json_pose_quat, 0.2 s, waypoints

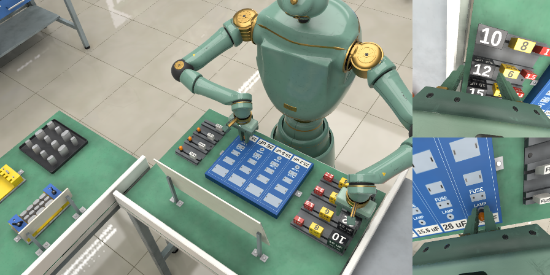R 365 -94 52, 0 1 -100, -6 -100 -1, 13. L 510 405 88, -1 0 -100, -6 -100 0, 73. Base. Camera 1229 506 1333, -47 -44 -76, -57 81 -12
{"right": {"position": [0.365, -0.094, 0.052], "rotation": [0.003, -1.000, 0.029, 0.001], "gripper": 0.013}, "left": {"position": [0.510, 0.405, 0.088], "rotation": [0.001, 1.000, -0.028, -0.003], "gripper": 0.073}, "base": [0.000, 0.000, 0.000]}

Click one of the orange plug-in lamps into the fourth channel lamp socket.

{"right": {"position": [0.366, -0.094, 0.045], "gripper": 0.000}, "left": {"rotation": [0.001, 1.000, -0.028, -0.002]}}
